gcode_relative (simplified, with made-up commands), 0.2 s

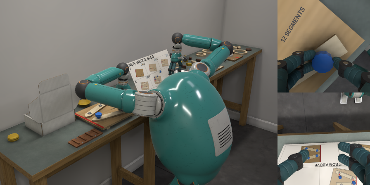R 317 -398 168, 0 0 -100, 0 100 0, 49, tips 0 -34 146, 12 32 147, -12 32 147. L 404 8 59, 0 0 -100, -84 -54 0, 26, tips 0 22 145, 12 -21 146, -12 -22 146. Base. Camera -727 1209 865, 59 -70 -40, -76 -64 0

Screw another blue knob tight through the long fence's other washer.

T1 G91 G1 X0.0 Y0.0 Z0.0 A0.0 B0.0 C0.0 S49.2
T2 G91 G1 X-0.4 Y0.2 Z-0.1 A0.1 B0.3 C-11.6 S11.4
